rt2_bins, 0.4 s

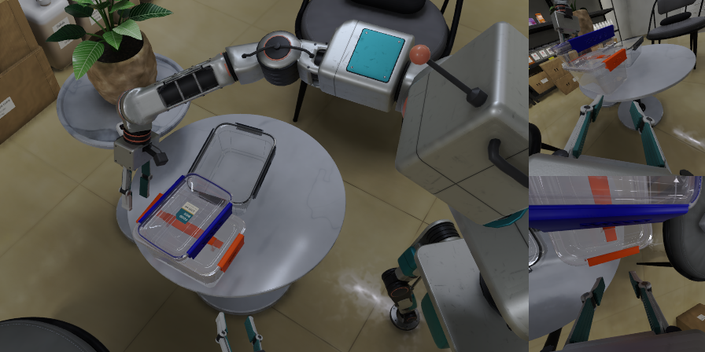R 890 -412 127, 22 26 -94, 62 71 34, 55. L 693 -55 73, 6 -94 -34, -87 12 -47, 60. Camera 708 364 1214, -11 -58 -81, -98 19 0

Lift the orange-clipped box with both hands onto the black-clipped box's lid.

0 128 128 127 128 128 128 158 128 128 128 128 128 128 149
